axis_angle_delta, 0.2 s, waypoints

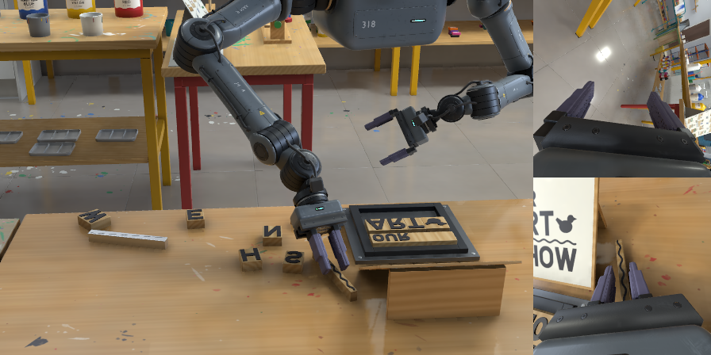R 641 -362 32, 79 7 -61, 9 -100 0, 27. L 114 -41 42, -32 -81 -49, -70 -15 70, 94. Base. Camera 1776 -815 760, -88 25 -41, 28 96 -1

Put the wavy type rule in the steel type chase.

right position: 0.0 0.0 0.0; rotation: 0.32 0.95 0.00 0.5; gripper: 0.0
left position: 0.0 0.0 0.0
base: 0.0 0.0 0.0
